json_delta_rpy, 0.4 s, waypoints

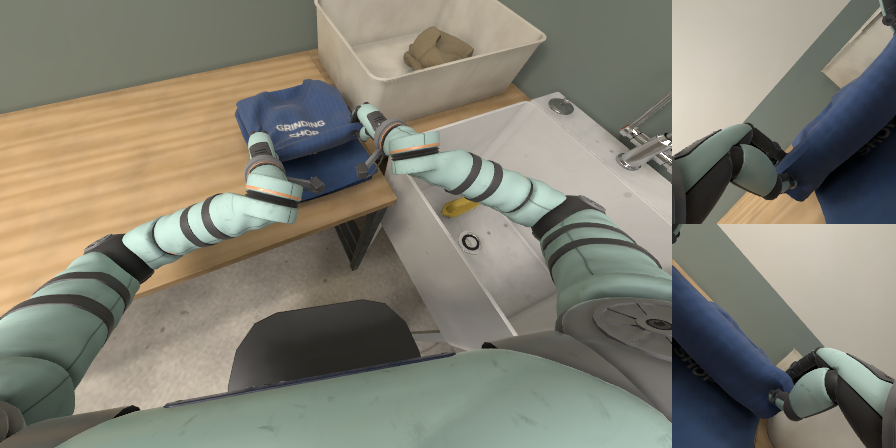R 560 -130 912, 52 13 -85, 82 20 53, 1, tips 17 35 102, 17 49 105, 5 48 104. L 508 76 913, 51 13 -85, -82 -21 -53, 2, tips 8 -29 104, 18 -43 106, 2 -46 107. Base. Head -9 54. Camera 158 -12 1292, 41 -9 -91, -15 -99 3

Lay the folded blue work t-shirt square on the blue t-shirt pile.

{"right": {"position": {"x": -3.1, "y": -1.0, "z": -2.7}, "rotation": {"roll": -0.2, "pitch": 0.1, "yaw": 0.0}, "grip": 0.00, "thumb": {"thumb_x": 0.6, "thumb_y": 30.8, "thumb_z": -19.8}, "index": {"index_x": -1.0, "index_y": -27.3, "index_z": -15.2}, "middle": {"middle_x": -0.3, "middle_y": -11.2, "middle_z": -6.2}}, "left": {"position": {"x": -3.0, "y": -0.4, "z": -2.8}, "rotation": {"roll": 0.0, "pitch": 0.1, "yaw": 0.1}, "grip": 0.00, "thumb": {"thumb_x": 10.1, "thumb_y": -40.2, "thumb_z": -24.1}, "index": {"index_x": -3.9, "index_y": 26.0, "index_z": -16.8}, "middle": {"middle_x": 2.5, "middle_y": 16.4, "middle_z": -9.4}}, "base": {"forward": 0.2, "left": -0.1, "turn_left": 0.0}, "head": {"pan": -0.1, "tilt": 0.0}}
